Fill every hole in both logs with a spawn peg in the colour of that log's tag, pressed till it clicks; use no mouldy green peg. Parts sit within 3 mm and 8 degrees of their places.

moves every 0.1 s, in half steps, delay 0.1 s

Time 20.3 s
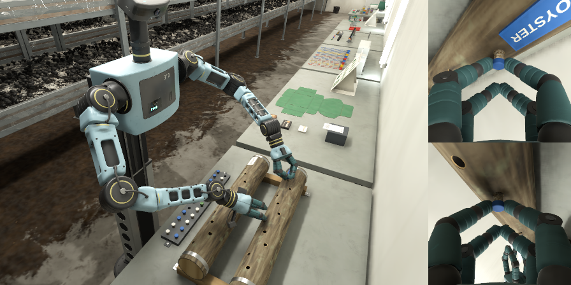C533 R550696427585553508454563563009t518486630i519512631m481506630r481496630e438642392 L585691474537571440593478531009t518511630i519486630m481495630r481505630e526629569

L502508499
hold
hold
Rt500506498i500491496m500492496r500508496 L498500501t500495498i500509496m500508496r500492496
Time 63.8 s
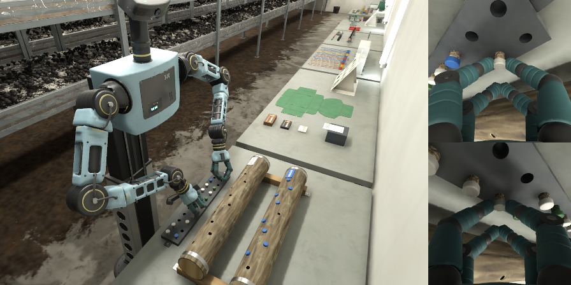C533 R492718454548587515471500596010t519487631i519513631m481505630r481493630e413650394 L517718501515587452595500530010t518513631i519487631m481496630r481507631e509628590

R502442496 L500442500
R523420488501500502500 L511422491496500493500
R547406478503500505500 L522408479492500486500
R572402467504500507500 L537404468487500480500
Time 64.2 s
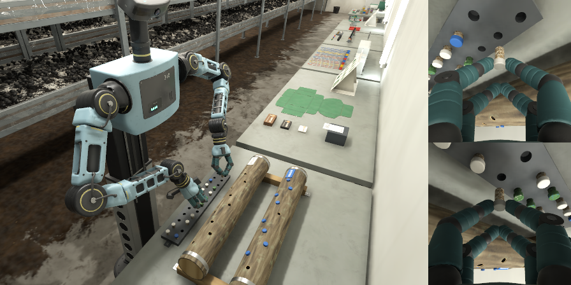C533 R494708453547587515471500596010t519487631i519513631m481505630r481493630e414648392 L517708500517586452595498530010t518513631i519487631m481496630r481507631e510624592

R583406460504500510500 L546408460488500477500
R593414456503500508500 L553416453487500475500
R596424454504500507500 L558426450487500475500
R598446453504500507500 L563448449488500477500
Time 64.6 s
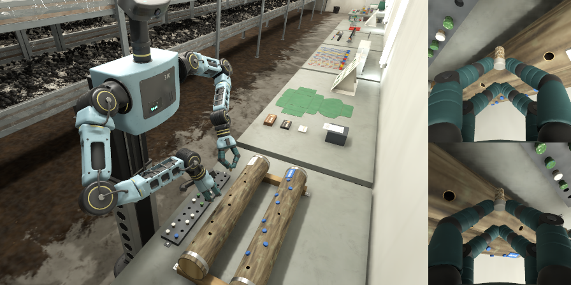C533 R508693446543589517471496596010t519487631i519513631m481505630r481493630e424643388 L526693493527580446595488530010t518513631i519487631m481496630r481507631e511620593

R592470455504500507500 L565470453489500479500
R571486466 L552488463491500485500
R545494477 L535496476494500490500e512510485
R521496489
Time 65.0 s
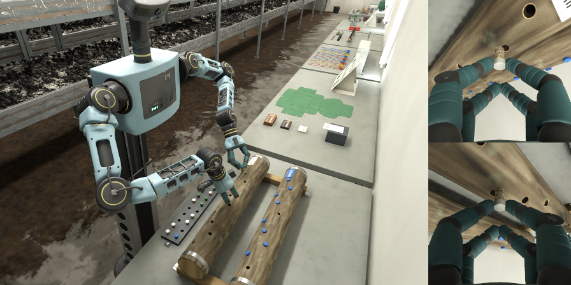C533 R523687439539590519471493595010t519487631i519513631m481505630r481493630e435640389 L536688485535573441593480531010t518513631i519487631m481496630r481507631e514622590

L502496496498500497500
hold
hold
hold
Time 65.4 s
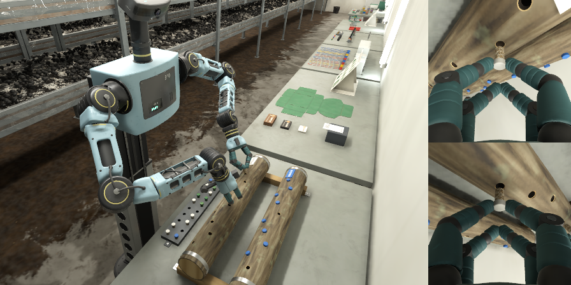C533 R525687438540590519471493596010t519487631i519513631m481505630r481493630e437640389 L538687484537571440593478531010t518513631i519487631m481496630r481507631e514622589

L500500500
hold
L498500501
R497504502 L500504500
R497508502 L500510500
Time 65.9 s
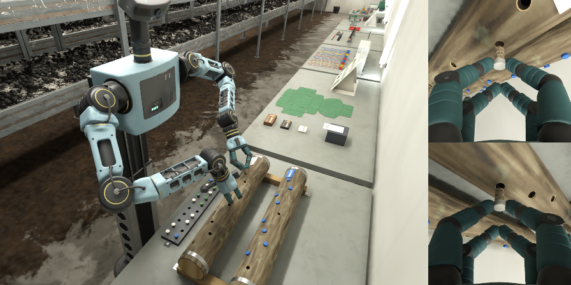C533 R525687438540590518471493596010t519487631i519513631m481505630r481493630e437640389 L538688484537571440593479531010t518513631i519487631m481496630r481507631e515622589

R497512502 L502514499
R497512502 L501512497
L501508497
R497504499
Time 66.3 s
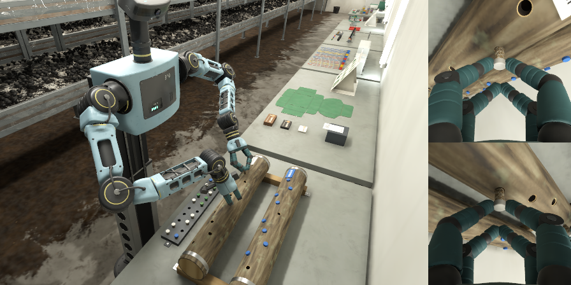C533 R525689439540590518471493596010t519487631i519513631m481505630r481493630e437640389 L538690484537571440593479531010t518513631i519487631m481496630r481507631e514623589

hold
R497500499
hold
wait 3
L497498499
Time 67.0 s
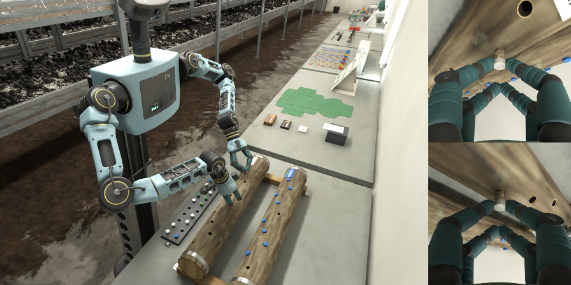C533 R524690439540590518471493596010t519487631i519513631m481505630r481493630e437641389 L539690484537571440593479531010t518513631i519487631m481496630r481507631e515624588

hold
hold
R497504499t499511496i501481492m500485492r500515493 L499504498t500489496i500517493m500515492r500485492
R497510499t499512495i501481491m500484491r500516492 L501508497i500518492m500516491r500484491
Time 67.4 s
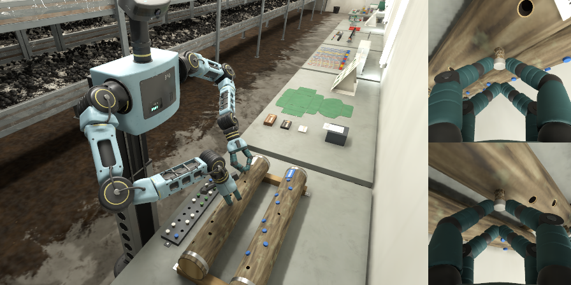C533 R525690439540590518471493596010t519487631i519513631m481505630r481493630e437641389 L539690484537571440593479531010t518513631i519487631m481496630r481507631e515624588

R496514500 L501514497
R497516502t500512495i501481491 L501516497r500484492
R498514501 L502514499
hold
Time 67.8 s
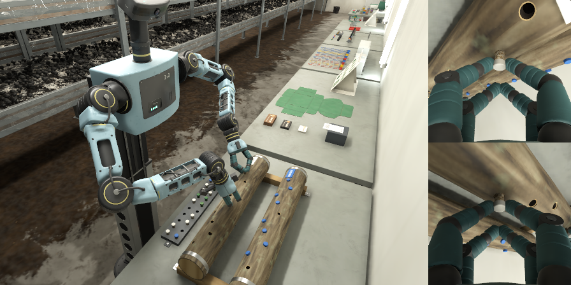C533 R524691439540590518471493596009t518487631i519513631m481504630r481494630e436641390 L539692484537571440592478531010t518513631i519487631m481496630r481507630e515625588

hold
R497502499 L499502498
hold
hold
